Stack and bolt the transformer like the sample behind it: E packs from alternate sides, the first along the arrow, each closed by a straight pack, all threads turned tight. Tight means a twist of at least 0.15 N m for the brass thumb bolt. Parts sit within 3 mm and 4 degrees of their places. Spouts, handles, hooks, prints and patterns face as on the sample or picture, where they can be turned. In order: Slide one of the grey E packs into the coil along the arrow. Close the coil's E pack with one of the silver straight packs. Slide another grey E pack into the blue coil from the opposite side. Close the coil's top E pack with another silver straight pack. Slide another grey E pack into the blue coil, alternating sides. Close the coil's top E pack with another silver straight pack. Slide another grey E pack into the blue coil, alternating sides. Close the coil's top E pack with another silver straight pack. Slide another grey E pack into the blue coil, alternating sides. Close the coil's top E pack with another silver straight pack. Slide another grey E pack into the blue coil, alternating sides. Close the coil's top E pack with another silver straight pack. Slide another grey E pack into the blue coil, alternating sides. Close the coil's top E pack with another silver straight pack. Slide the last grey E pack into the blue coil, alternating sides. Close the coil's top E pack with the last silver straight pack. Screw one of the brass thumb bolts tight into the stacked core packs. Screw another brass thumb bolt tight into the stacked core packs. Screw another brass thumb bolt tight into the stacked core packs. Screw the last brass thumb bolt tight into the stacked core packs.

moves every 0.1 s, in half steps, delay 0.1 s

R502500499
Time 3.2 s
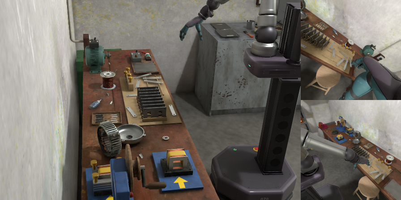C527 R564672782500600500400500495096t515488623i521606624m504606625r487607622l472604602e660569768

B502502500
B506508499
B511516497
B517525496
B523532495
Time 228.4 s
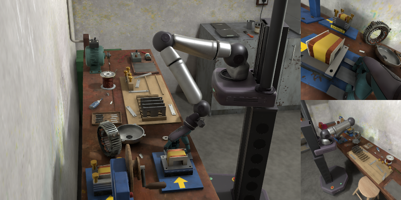C527 R534746587504597476401501487027t516517607i516576607m506543574r490540566l479540560e517633650

hold
Rt500505500i500495500
hold
Ri501495500
Ri500498500
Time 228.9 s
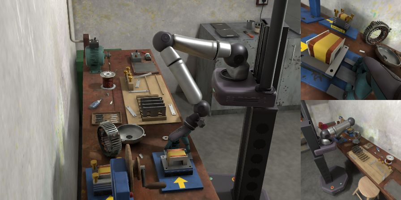C527 R535746587504597476401501487023t517520606i517572607m506543574r490540566l479540560e517633650

Rt499503500i500501500
Ri500501500
Rt499501499i501497499
Rt499502500i501495499m500500498r500500499l500500498
Ri500494499m500500497r500500498
Rt499503500i500495499l500500498
Rt499504499i500494499m500500498r500501498
R503500501t499505499i501494498r500501498l501500498
R503498501i501493498m500500498
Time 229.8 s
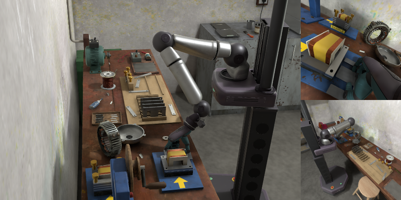C527 R534746587504597476401501487021t517521606i517571608m506544571r490541563l478540558e517634650

R503492501t499506499r500500498
R503488501t500507498i501492497
R501488502t500508497i501491497m500500499l500501499
Rt501509497i502490497m500500499r500501499
R502494504t501510496i502489496m500500499l500500499
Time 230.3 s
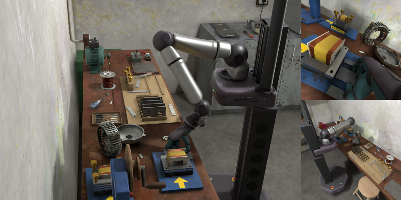C527 R534745587503597476401500487021t517521607i517571608m506544569r490541561l479540555e517633650

Rm500500499r500500499l500500499
Rt501512496i502488495m500500499
hold
R502492504e498494510
R499484507t501514495i502487494m500501499r499501499l500500499e501488513
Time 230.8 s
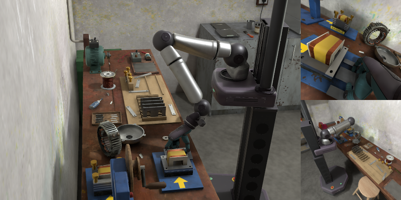C527 R535744587503597476401500487021t517521607i517571608m506544568r490541560l479540554e517632650

R493470508500498500500e506470522
R483460506t501515494i502485493m500500498r500501498
R472454502500496500500
R471452498t501517494i502484493l500501499
R474460496
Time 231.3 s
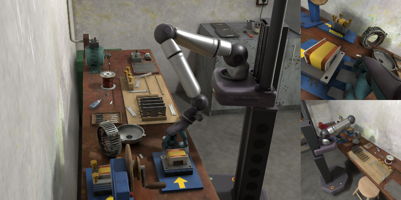C527 R531738588504597476401501485021t517521607i517571608m506544566r490542558l478540553e518626654

R481470498t501518493i503483492m500501499
R489484501
Rt501519492i503482491r500500499l501500499
hold
Rt502520491i504481490m500500499
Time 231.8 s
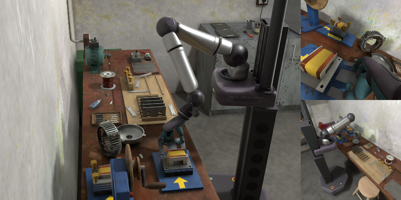C527 R527733587504597476401501485022t517521607i517571608m506545565r490542558l478541552e521619657

hold
R503496501t502522491i504480490m500500499r499501499
R503488501
R503480501500498500500
R503468497
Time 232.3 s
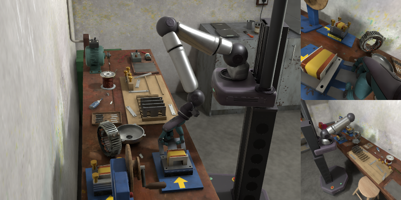C527 R527732587504597476401501485021t518522607i518571609m506545564r490543557l479541552e521618657

R504462489500498500500
R506468475500498500500t501521491i503479489m500500499r500500499l500501499
R507482464500496500500e504496476
R506498469
R503508483
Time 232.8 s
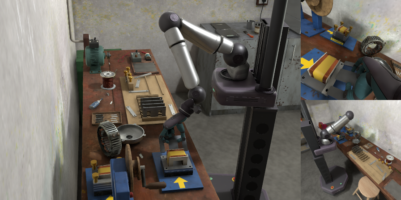C527 R528727582505597477402501483021t518522607i517571609m506545563r490543556l478542551e523613655

R503510497
R503510501
R502516504
R501520506
R501526506
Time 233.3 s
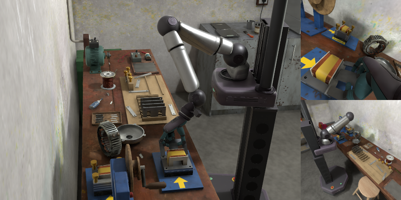C527 R528731581505597477402501482021t518522607i517571609m506545563r490543556l478542551e522616653

R502524504
R503520497
R505512487
R505504478
R505498473
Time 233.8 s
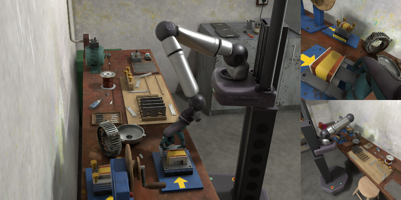C527 R529736580505597476402501482021t518522607i517571609m506545563r490543556l478542551e520622651

R505496473
R505496473
R505498478
R505498482
hold
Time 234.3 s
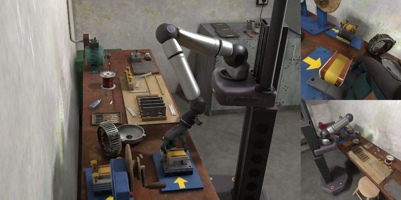C527 R530736574505597476402501482021t518521607i517571609m506545563r490543556l478542551e520623645

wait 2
Rt500516494i503484493
R501496502t500506498i501494498
R501494502t500499500i500501500
Rt500496500i500503500
R503492501t498495500i499505500
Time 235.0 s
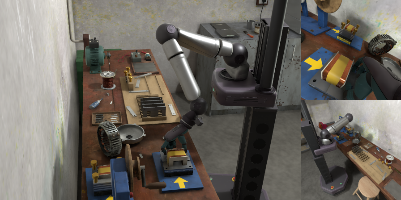C527 R530736573505597477402501482022t518521607i517571609m506545563r490543556l478542551e520623644

R503492501t499497500m500499503r500499502l500499501
R502486504503500501500t499500499i499502499m500499507r500500504l501498505e503492503
R502482510505500502500i500500499m500498507r500499504l500499503
R499486531515502504500i500500499m500500506r500498506l501498505
R496496553525502506500m500500505l500499504
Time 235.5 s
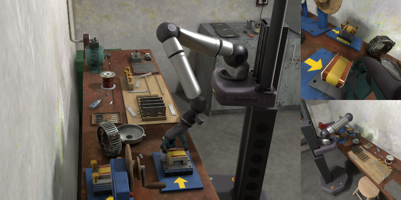C527 R530733574504597478402501482026t517518607i516575608m506543569r490542560l478541554e521621645

R492510565529504506500r500499505l501499504
R493520561529504506500r500500502
R497524541522502505500r500500502
R499522518515502504500l500500501
R504514494
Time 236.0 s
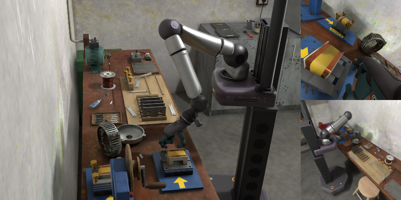C527 R528736586500600497401499485026t516518606i516575608m506543574r490540565l479539559e523617641

R506506475e498516477
R506500464
R508498461
R507498464
R508498470
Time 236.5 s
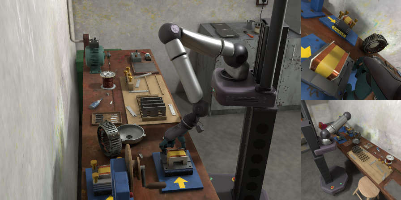C527 R528738581499600500401499485026t516518606i516575608m506543574r490540566l478539560e523620636

R504498480
R503496492
R501486511
R499472522
R499446522
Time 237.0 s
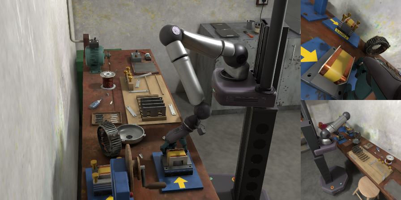C527 R529737577499600500401499485026t516518606i516575608m506543574r490540566l478539560e524620633

R501422513e521436536
R502404504e530422541
R503402501e536422541
R503430501
R501464502
